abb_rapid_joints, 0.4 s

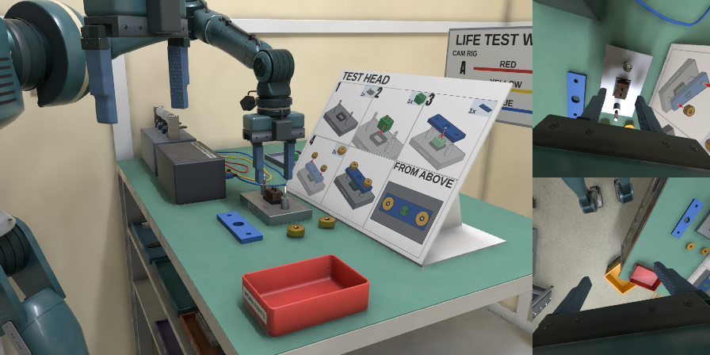R joints 104 6 -78 84 -77 104 -99, 414 42 1109, 0 0 -100, 0 100 0, 110. L joints -36 108 22 108 99 -71 -13, 390 417 924, 0 0 -100, 62 78 0, 51. Torso joints 382. Base. Camera 776 -362 1178, -44 85 -29, 89 46 -1
T_ROB_R: MoveAbsJ [104.2,5.8,-78.1,83.7,-77.0,104.4,-98.9], vmax, fine, tool0;
T_ROB_R: g_MoveTo 110.0;
T_ROB_L: MoveAbsJ [-36.5,107.8,21.8,108.3,99.2,-70.7,-13.0], vmax, fine, tool0;
T_ROB_L: g_MoveTo 51.4;
Set_torso [382.5];
Set_base [0.0,0.0,0.0];

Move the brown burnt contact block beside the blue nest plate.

T_ROB_L: MoveAbsJ [-41.8,109.6,21.6,107.3,98.5,-65.4,-12.2], vmax, fine, tool0;
T_ROB_L: g_MoveTo 12.1;
Set_base [0.1,0.0,0.0];
